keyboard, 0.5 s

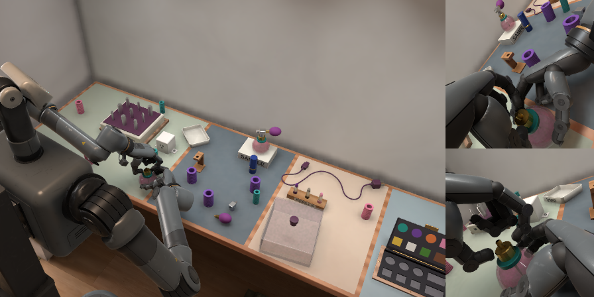R -243 1199 1106, -84 46 30, 35 1 94, 62, tips 17 7 124, 27 84 125, 6 86 124, -14 43 56. L -248 1160 1113, -1 100 0, -85 0 -53, 16, tips 17 -24 108, 26 -69 109, 6 -43 74, -13 -40 66. Base. Camera 1230, 2 68 73, 100 -3 0

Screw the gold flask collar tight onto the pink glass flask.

R> x15 L> d1 s3 x6 thumb 0 -4 0 index -1 6 0
